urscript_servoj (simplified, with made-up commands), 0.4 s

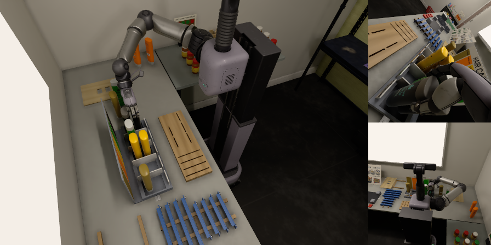R joints 105 50 68 108 -59 -47 -44, 445 -41 151, 1 0 -100, 5 100 0, 60, tips 13 2 105, 20 75 106, 5 75 106, -8 35 50. Torso joints 812. Base. Camera 495 666 955, -24 -55 -80, -93 37 1
servoj([1.8394, 0.8783, 1.1875, 1.8913, -1.0251, -0.8245, -0.7626])
rq_move(65)
set_thumb([0.013, 0.002, 0.105])
set_index([0.020, 0.075, 0.106])
set_middle([0.005, 0.075, 0.106])
set_ring([-0.008, 0.035, 0.050])
set_torso([0.812])
set_base([0.000, 0.000, 0.0000])

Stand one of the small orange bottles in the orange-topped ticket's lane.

servoj([1.9084, 0.8937, 1.2170, 1.8972, -0.9790, -0.8941, -0.7416])
rq_move(69)
set_thumb([0.013, 0.004, 0.105])
set_index([0.020, 0.076, 0.106])
set_ring([-0.008, 0.034, 0.055])
